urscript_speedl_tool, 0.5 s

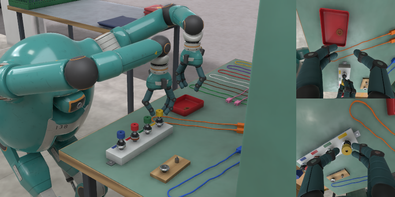R 38 609 1199, 0 100 1, 92 -1 39, 30, tips 0 -24 146, 12 23 147, -12 23 146. L 161 578 1347, 0 100 0, 76 0 -65, 40, tips 0 29 145, 12 -28 146, -12 -28 146. Base. Camera 704, 0 42 91, 100 0 0

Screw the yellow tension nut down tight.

speedl(in_tool([-0.005, 0.002, 0.000, 0.00, -0.01, -2.07]), a=5) # right
rq_move(196) # right
set_thumb([0.000, 0.000, 0.000]) # right
set_index([0.000, 0.000, 0.000]) # right
set_middle([0.000, 0.000, 0.000]) # right
speedl(in_tool([0.000, 0.000, 0.000, 0.00, 0.00, 0.00]), a=5) # left
rq_move(174) # left
set_thumb([0.000, 0.000, 0.000]) # left
set_index([0.000, 0.000, 0.000]) # left
set_middle([0.000, 0.000, 0.000]) # left
set_base([0.000, 0.000, 0.000])
